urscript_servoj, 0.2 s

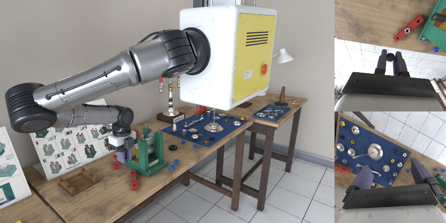R joints -42 121 12 125 96 -71 12, 327 -422 320, -31 -21 -93, -57 82 0, 94. L joints 63 56 -108 131 51 -73 -96, 301 227 160, 0 0 -100, 0 -100 0, 19. Torso joints 487. Base. Camera -376 710 625, 64 -70 -32, -74 -67 -2
servoj([-0.7342, 2.1082, 0.2051, 2.1808, 1.6839, -1.2397, 0.2007]) # right
rq_move(0) # right
servoj([1.1015, 0.9713, -1.8762, 2.2886, 0.8864, -1.2661, -1.6709]) # left
rq_move(202) # left
set_torso([0.487])
set_base([0.000, 0.000, 0.0000])

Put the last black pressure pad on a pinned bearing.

servoj([-0.7333, 2.1075, 0.2046, 2.1804, 1.6839, -1.2400, 0.1998]) # right
servoj([1.1495, 0.8492, -1.8182, 2.2926, 0.9791, -1.3592, -1.5968]) # left
rq_move(255) # left
set_base([0.000, 0.000, 0.0002])
